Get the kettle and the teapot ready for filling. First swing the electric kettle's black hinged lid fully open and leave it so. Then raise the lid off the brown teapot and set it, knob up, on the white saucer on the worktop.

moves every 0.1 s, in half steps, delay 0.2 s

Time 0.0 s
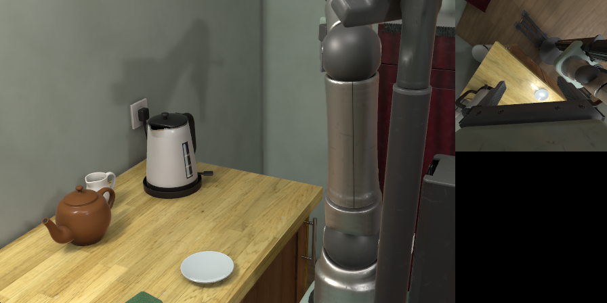C523 R565592560498600501532501405110e553557473

hold
B500497500
B500488500
B500476500
B500464500
B500455501
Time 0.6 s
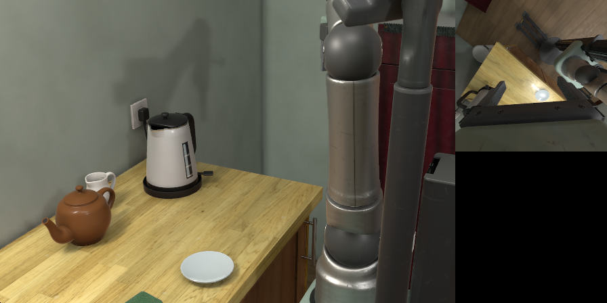C523 R567592565499600501532501405110e555557478

B500447501
B500442500
B499438500
B499437501
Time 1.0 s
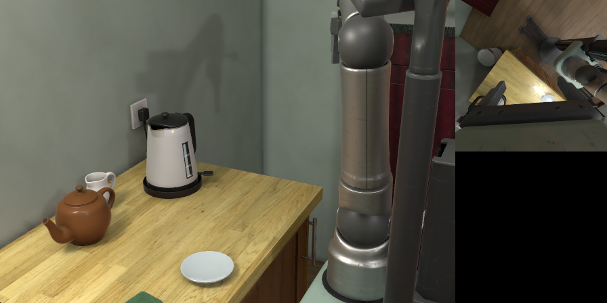C523 R578592585498600501532501405110e566557498

B500438501
B500442500
B500448500
B500456500
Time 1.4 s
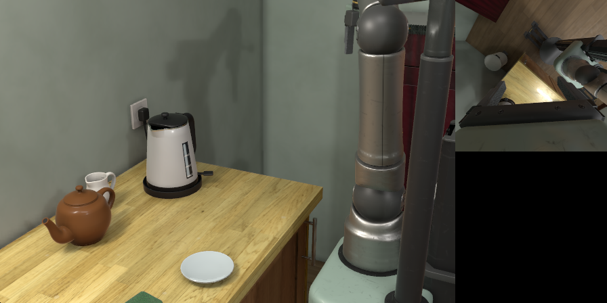C523 R591592610498600501533501405110e580557522

B500465500
B500476500
B500488501
hold
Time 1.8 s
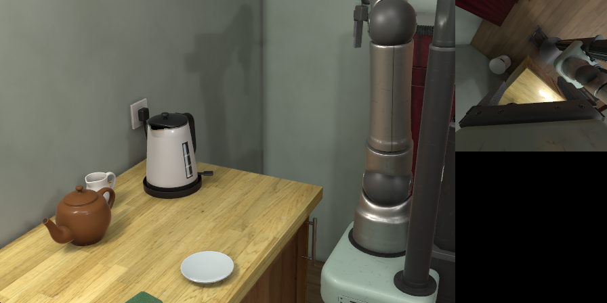C523 R599592624498600500533501405110e587557537

hold
hold
hold
hold
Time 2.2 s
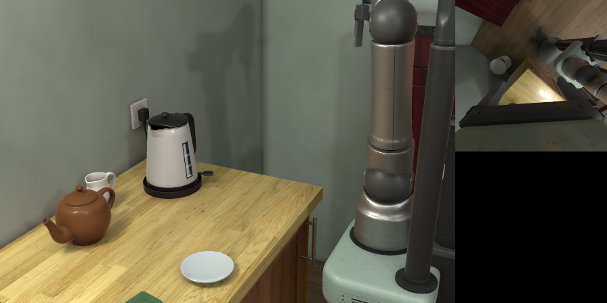C523 R599592624498600501533501406110e588557537

hold
R487502500500496500500
R469506501503490499494
R444512502504482500500
R420518502507476499494
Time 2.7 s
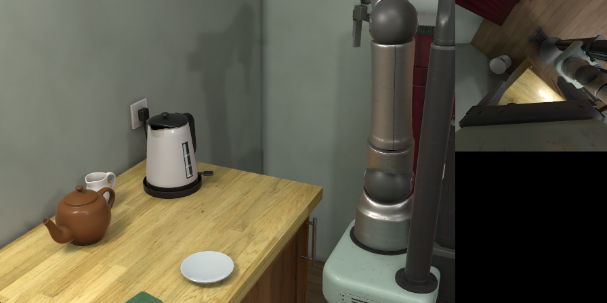C523 R596593624499600501536502407104e587557537

R403522503507470499500
R395522501507466499495
R394522503510466498500
R394520503510464498494
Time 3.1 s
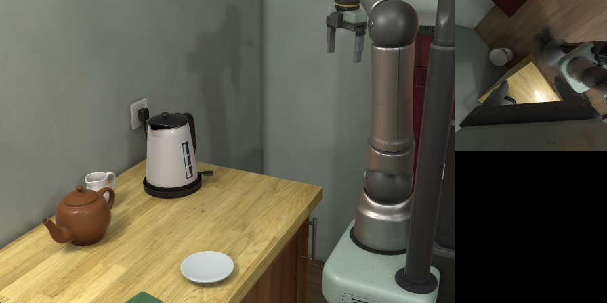C523 R575597625499600506556506417093e587557533

R395522501509464500500e498498508
R398522505509464500495e499498515
R397522502509464500500e503498526
R399522503509464500495e506496534
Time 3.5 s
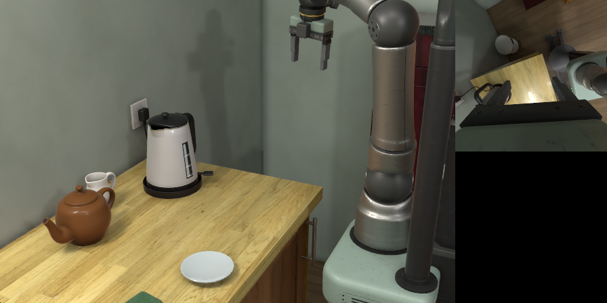C523 R552602625498599513577510437082e587557535

R399520503509464500500e506496543
R399520503509464500494
R401522504509464500500
R401522504509464500495
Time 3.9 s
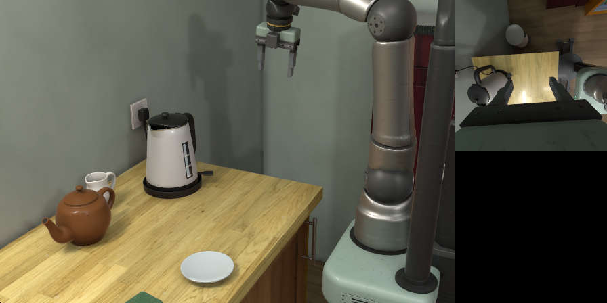C523 R529607626494598518591512461071e589556545

R399520503509464500500
R399520503510462498494
R399522503510464498500
R397522502509464500495
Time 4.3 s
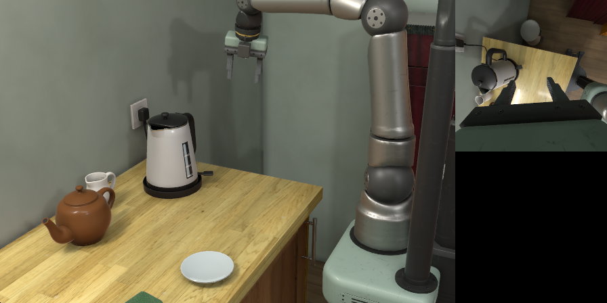C523 R506611627490597523599513490060e588558564

R394522500509464500500
R394522503509464500494e444538580
R393524502507464499500
R394524503507466499495
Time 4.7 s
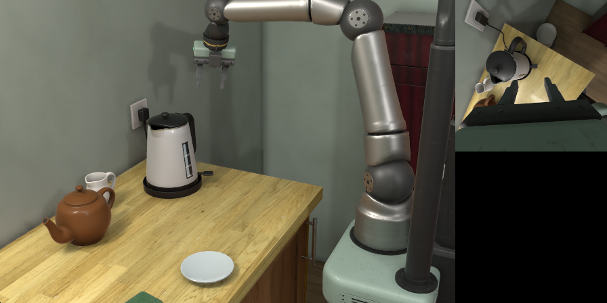C523 R486616627485596525598511515049e581563578

R400522501509468500500
R412518503509472500500
R437512503506480501500
R462508502504488502500
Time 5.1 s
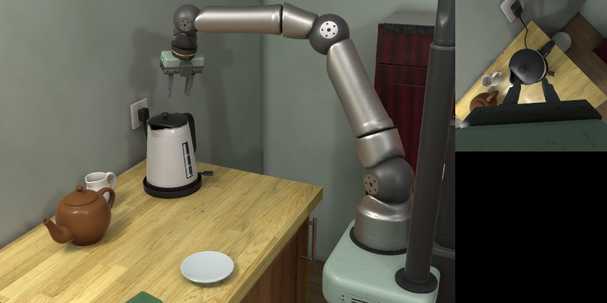C523 R461621627479594526590508542044e561575592

R484502501502494501500
hold
hold
hold
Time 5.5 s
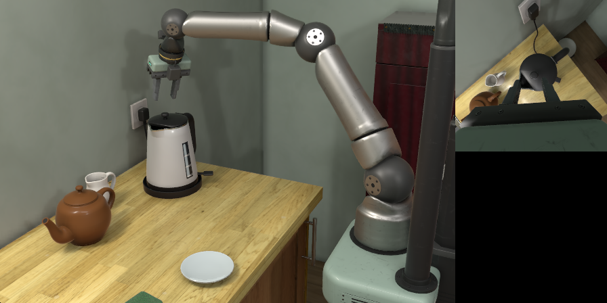C523 R455622628477594527588508547044e556578593

R500500500
R500502500
R503510499
R504520502500500500496
R504536506e507506514
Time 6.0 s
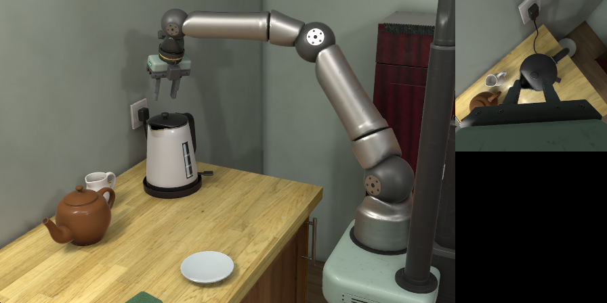C523 R455623628477594527588508547044e557578593

R500550509
R498546510
R494534508500500500497
R495526506
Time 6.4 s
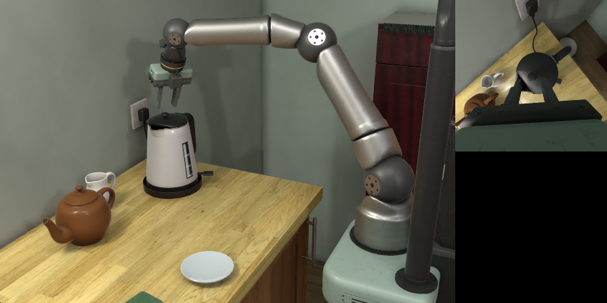C523 R456630629477594527588508547040e558579595

R496518505
R496508503
hold
R500500500
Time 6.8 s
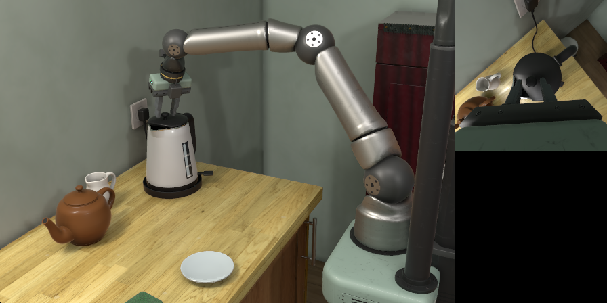C523 R455636630477594527588508547037e556581597

R501500498500500500463
R500500500
hold
hold
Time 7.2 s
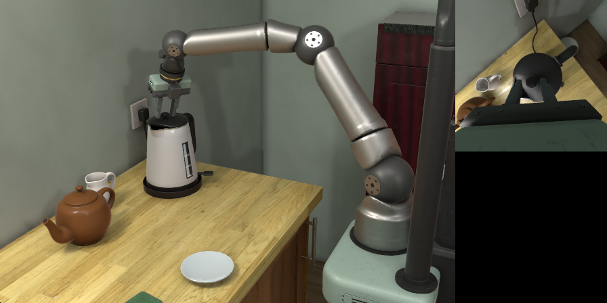C523 R455637630477594527588508547023e557581597

hold
hold
R500498500495500502500
R499494502491500505500
R500488504485500508500
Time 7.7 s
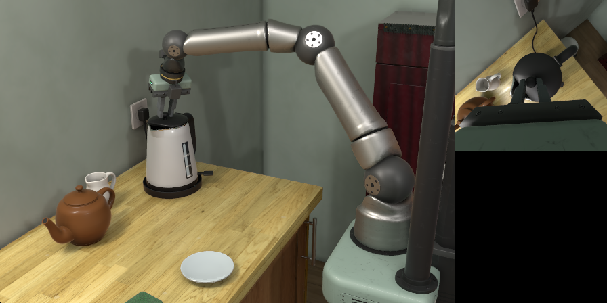C523 R455637630477594526588508547022e557581597

R502486505479500512500
R502484505473498514500
R503480508470498517500
R504480511467500518500e527522542
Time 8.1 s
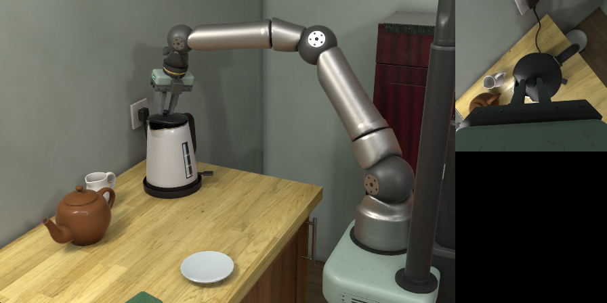C523 R455634631472595516587518545022e559581600

R504480511467500518500e528526544
R506480512467500518500
R505482513466500519500
R507484514467500518500
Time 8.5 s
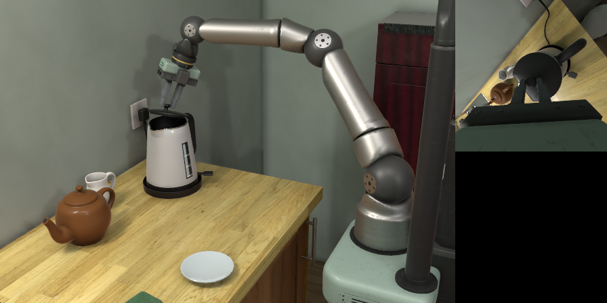C523 R456629634458590490583542537022e566587611

R506484516467500518500
R507486517466500519500
R507488517466500519500
R507490517466500519500
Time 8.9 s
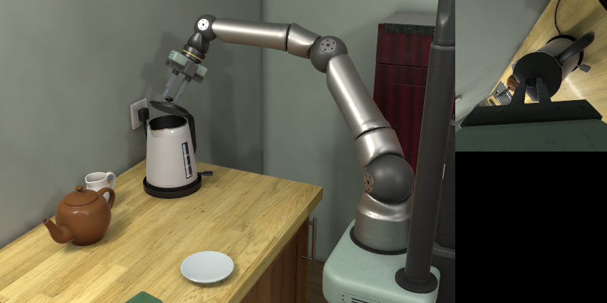C523 R458625637447579468576561524022e571595619

R507490519466500519500
R507492519466502519500e521554539
R507494519466502519500
R508496520466500519500
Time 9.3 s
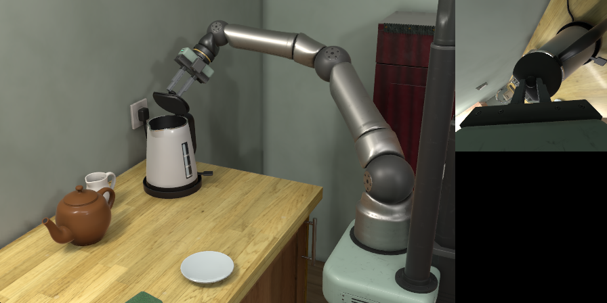C523 R461623641437560450566575507022e575605627

R508498520467500518500
R507500517470500517500
R507500514473500516500
R504502511479500512500
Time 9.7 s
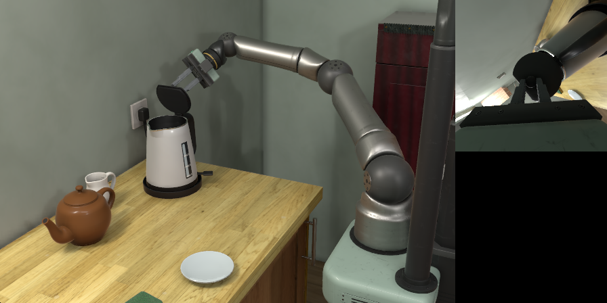C523 R463622646430537438555582487022e579616633

R500502504486500507500
R498502499
R497500496497500501500
hold
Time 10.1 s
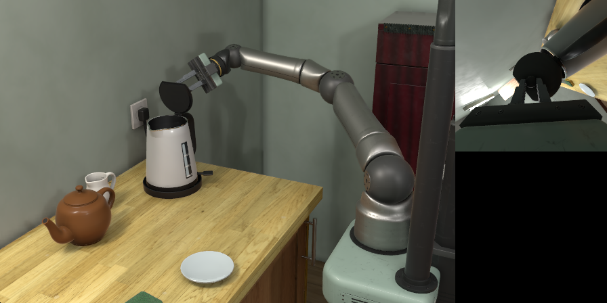C523 R464622649428523434549583476022e580621636

hold
R497500496500500500520
hold
hold
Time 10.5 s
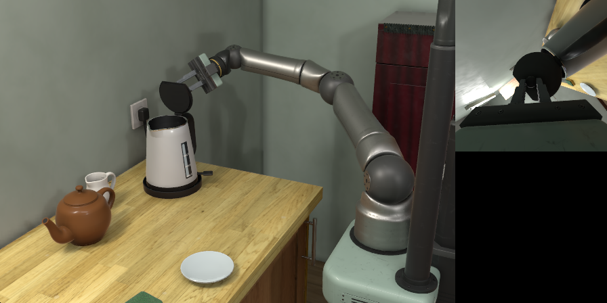C523 R464622649428523434549583476031e580621636

hold
hold
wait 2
R507498508503500499500
R517488515506500496500
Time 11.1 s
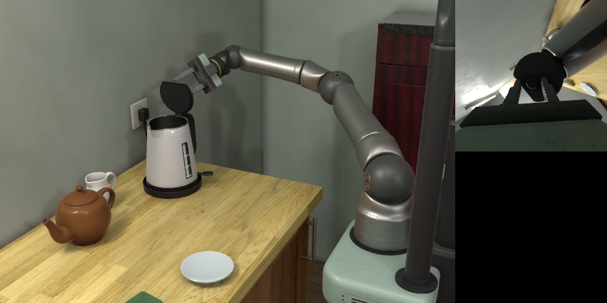C523 R464622648428523434549583475042e580621636

R524462514515496496500
R526436506524492496500
R514428485530488497500
R501432465535486497500
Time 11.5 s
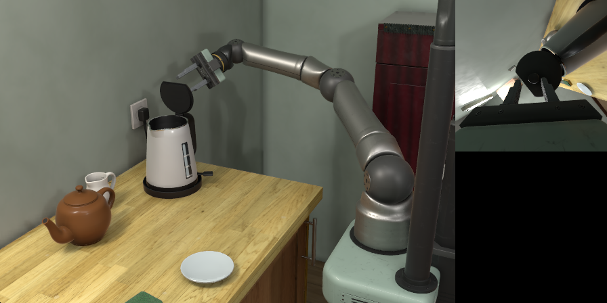C523 R468616651430530435552584484042e578615633

R482454445535486497500
R467478429532486498500e474458472
R454500420532486498500e477466474
R447512415534486498500e474466470
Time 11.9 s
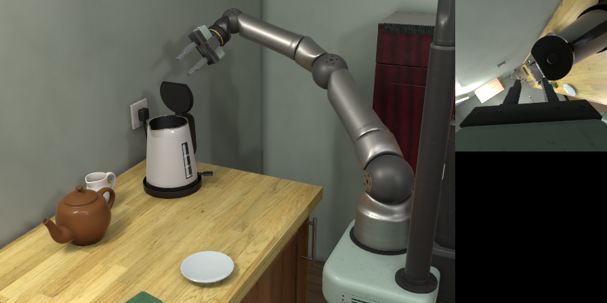C523 R467604642438548438554584511042e571603625

R446520412535486497500e472468467
R446526414533486496500
R444532418532486498500
R446536419534486498500
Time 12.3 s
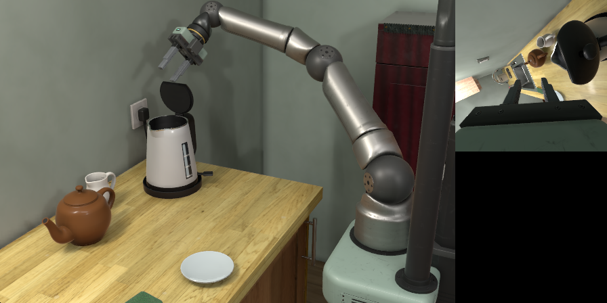C523 R455607623446565447553576538042e564596618

R447540421534486498500
R448544424534486498500
R447550426535486497500e452492462
R449550427533486496500
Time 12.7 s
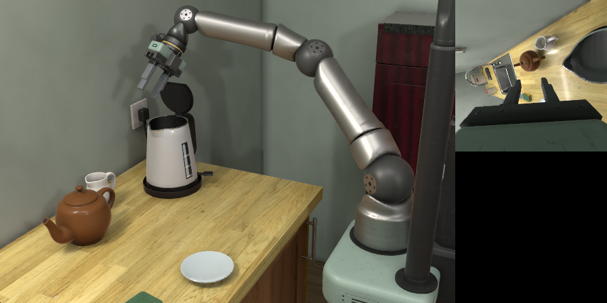C523 R443616605452578459548562562042e555591609

R446552428532486498500
R446552428534486498500
R448550429534486498500
R448550429534486498500
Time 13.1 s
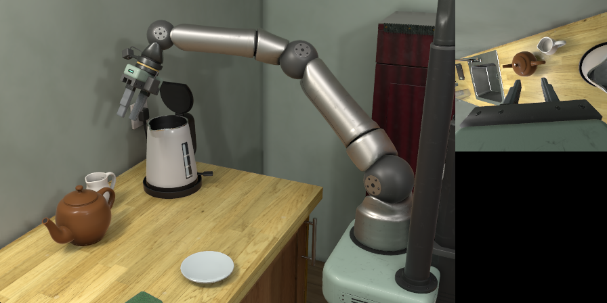C523 R432626590458587474542545579042e546591601

R448550429534486498500
R449550431532486498500e437524437
R451548435530488497500e441530439
R457544442528490498500
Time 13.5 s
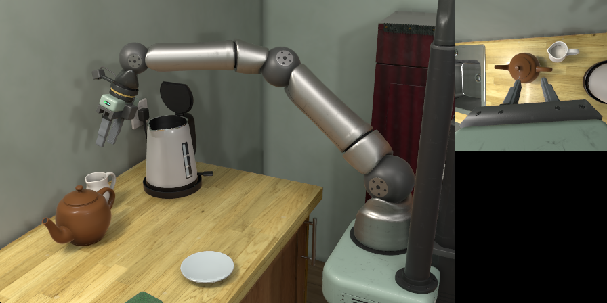C523 R419639572461592495532519593042e530594584

R468530456520492501500
R482518474511496501500
R494508490504498500500
hold
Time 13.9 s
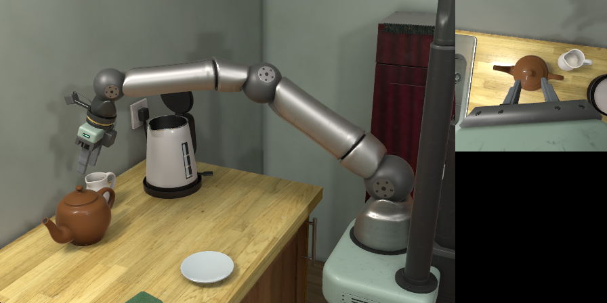C523 R411647561462592509525501597042e521599573

hold
R495508502
R492520503500500500494
R487534505
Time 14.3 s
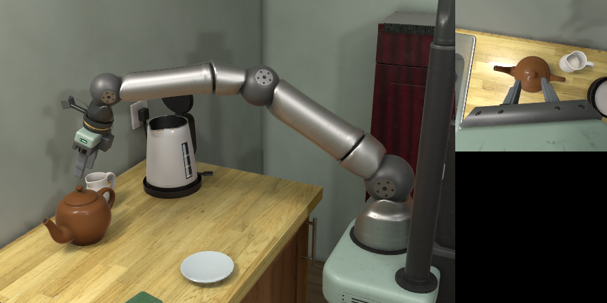C523 R410648560462592510525500597042e520600573

R483542507
R481544507
R487536505500500500497
R490526502
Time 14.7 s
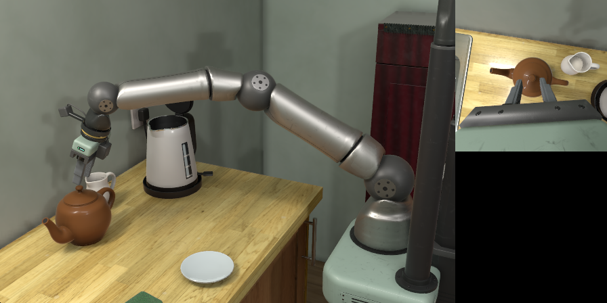C523 R407656561463592510525500597036e517604573

R492518503
hold
hold
R500500500500500500467
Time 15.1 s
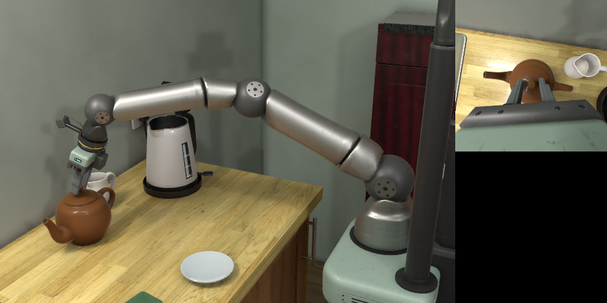C523 R405661562462592510525500597033e516607573

hold
hold
hold
hold
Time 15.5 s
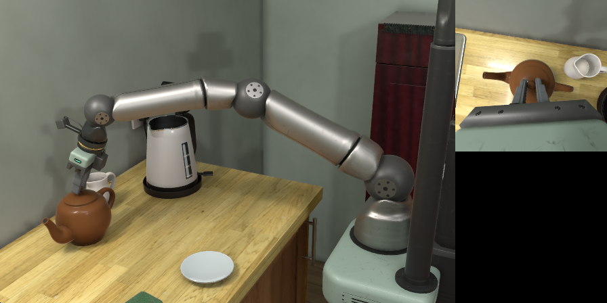C523 R405661562462592510525500597018e516607573

hold
R500490500
R501478498
R504464497
R509454495
R535456481500496500500e531460515
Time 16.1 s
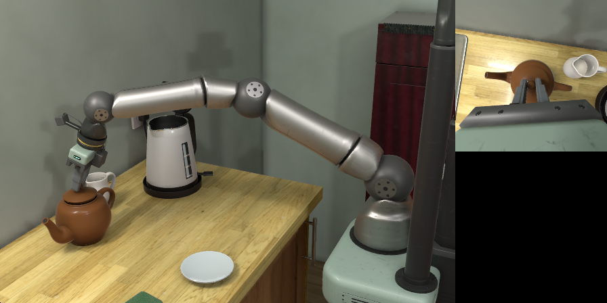C523 R405658562463592510525500597018e516606572

R563464466500494500500e552438529
R582482459500492500500e565428531
R589502452500490500500e568432524
R592512451498490499500e567438517
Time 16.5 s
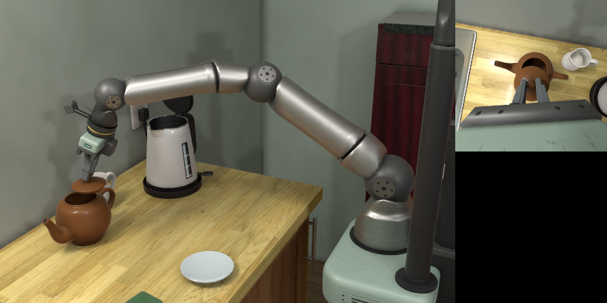C523 R417649555462592508521500598018e526593576

R592512451498492499500e563444508
R593512449498492499500e562448501
R593512449501490498500e561452493
R592512451501490498500e559454488
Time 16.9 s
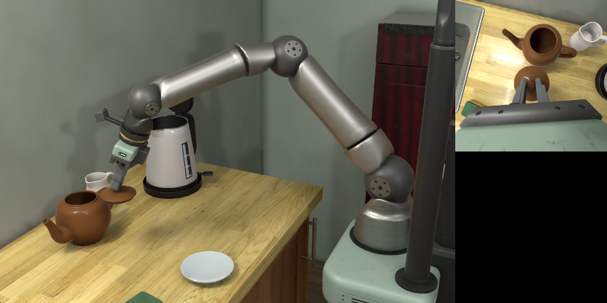C523 R438652544461592505514500599018e541580578

R592512451498492499500e561456485
R592512451498492499500e560458480
R592512451501490498500e559462475
R592516451501490498500e558466472
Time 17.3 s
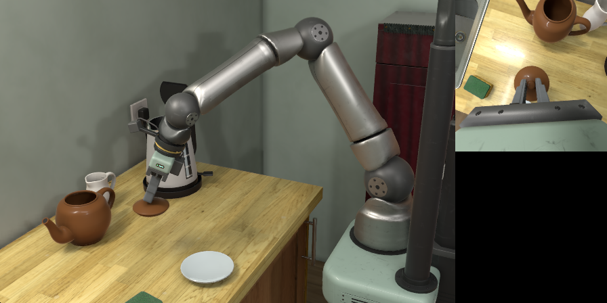C523 R459655533461592502507500600018e555570574

R589522452500490500500
R581540456498490499500
R566560463499488497500
R545574475501488498500
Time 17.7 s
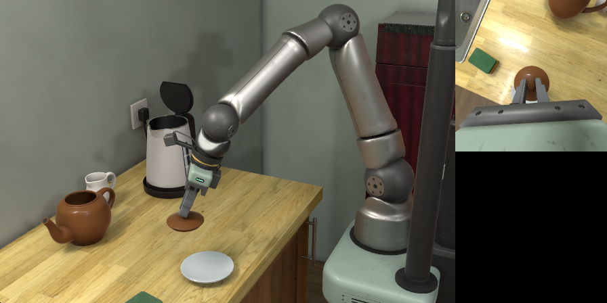C523 R479661522461592500499500600018e567563567

R527574484500492500500e469510492
R513558491500494500500
R505536498500496500500
R502516501
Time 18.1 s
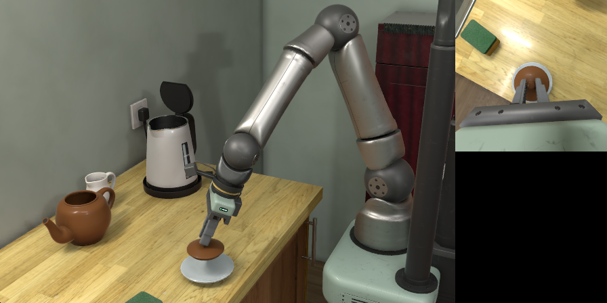C523 R486676518461592497492500600018e562564564

hold
hold
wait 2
R500510500
R498522499
